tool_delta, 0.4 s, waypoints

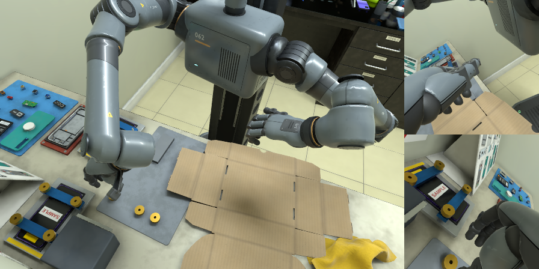R -218 619 328, 1 100 1, -94 0 34, 42, tips 16 17 124, 26 76 125, 6 76 124, -13 40 67. L 211 513 412, 2 97 23, 88 9 -47, 0, tips 67 -95 79, 27 -81 105, 6 -85 111, -16 -79 106. Camera 1516, 4 77 64, 100 -5 0

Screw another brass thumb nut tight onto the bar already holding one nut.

R504497518500500491501t500500500i500499500m500500500r500500501 L500500500t499500500i500500500m500500500r500500499
